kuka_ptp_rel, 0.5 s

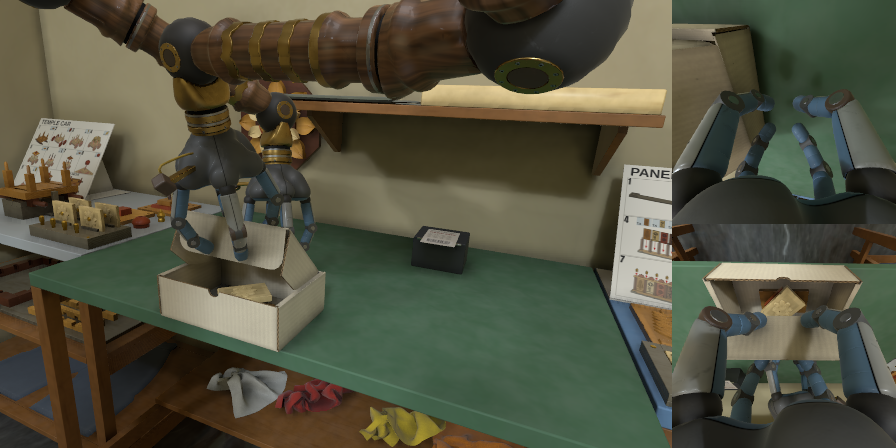R joints 29 65 -99 110 47 -89 38, 630 1 149, 28 0 -96, 68 70 20, 72, tips 0 -47 179, 46 -1 179, -1 45 179, -45 0 179. L joints 6 80 -121 46 119 -65 -103, 786 9 67, -18 -13 -98, 70 69 -22, 44, tips 0 32 179, 32 0 179, 0 -32 179, -32 0 179. Torso joints 412. Base. Camera 94 -395 360, 89 36 -27, 39 -92 4

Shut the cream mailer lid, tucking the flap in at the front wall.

R: PTP_REL {A1 1.44, A2 -2.48, A3 -8.40, A4 4.22, A5 -15.67, A6 1.55, A7 7.51}
R: GRIP(56.4)
R: SET_thumb({thumb_x 0.0, thumb_y 2.8, thumb_z -0.2})
R: SET_index({index_x -1.5, index_y 1.1, index_z -0.8})
R: SET_middle({middle_x 1.3, middle_y -0.6, middle_z 0.8})
R: SET_ring({ring_x 1.2, ring_y -1.2, ring_z 0.3})
L: PTP_REL {A1 -0.12, A2 -0.15, A3 0.04, A4 -0.37, A5 0.05, A6 -0.09, A7 -0.21}
